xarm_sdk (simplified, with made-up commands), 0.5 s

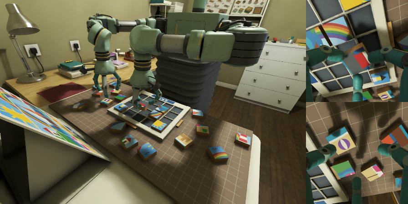R 502 -186 68, -1 -1 -100, -67 -74 1, 80, tips 0 -48 146, 42 24 147, -41 24 147. L 490 35 76, -1 0 -100, 97 23 -1, 44, tips 0 28 132, 28 -14 132, -28 -14 132. Base. Camera 845 359 377, -68 -52 -52, -63 78 4
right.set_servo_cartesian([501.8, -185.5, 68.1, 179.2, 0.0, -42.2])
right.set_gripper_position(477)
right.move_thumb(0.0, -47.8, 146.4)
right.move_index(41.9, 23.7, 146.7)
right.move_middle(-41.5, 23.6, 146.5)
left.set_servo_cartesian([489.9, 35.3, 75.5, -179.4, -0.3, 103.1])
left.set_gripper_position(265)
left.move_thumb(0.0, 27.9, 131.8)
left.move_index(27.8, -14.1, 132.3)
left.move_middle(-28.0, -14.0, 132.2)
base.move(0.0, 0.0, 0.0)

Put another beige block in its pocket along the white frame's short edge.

right.set_servo_cartesian([511.7, -270.5, 52.0, 179.2, 0.3, -56.9])
right.set_gripper_position(476)
right.move_thumb(0.0, -47.8, 146.6)
right.move_index(41.8, 23.8, 146.8)
right.move_middle(-41.3, 23.6, 146.6)
left.set_servo_cartesian([427.4, -68.9, 59.1, -179.1, -0.4, 94.1])
left.set_gripper_position(175)
left.move_thumb(0.0, 23.8, 130.1)
left.move_index(16.3, -9.8, 127.0)
left.move_middle(-16.6, -9.7, 127.0)
base.move(0.1, -0.1, 0.0)
